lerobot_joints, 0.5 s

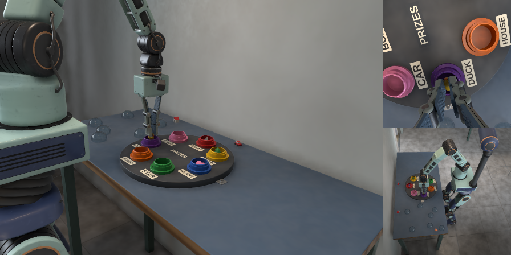R joints -31 30 -19 125 21 28 86, 406 94 73, 0 0 -100, -100 2 0, 10. Torso joints 416. Base. Camera -154 -673 412, 66 68 -33, 73 -69 4
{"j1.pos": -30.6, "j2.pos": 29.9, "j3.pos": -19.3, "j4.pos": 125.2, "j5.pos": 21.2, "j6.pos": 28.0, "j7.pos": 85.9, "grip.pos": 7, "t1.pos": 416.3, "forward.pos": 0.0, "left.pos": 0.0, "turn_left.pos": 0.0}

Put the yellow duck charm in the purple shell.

{"j1.pos": -29.8, "j2.pos": 31.2, "j3.pos": -18.4, "j4.pos": 125.2, "j5.pos": 22.0, "j6.pos": 26.7, "j7.pos": 85.2, "grip.pos": 18, "t1.pos": 416.3, "forward.pos": 0.0, "left.pos": 0.1, "turn_left.pos": 0.0}
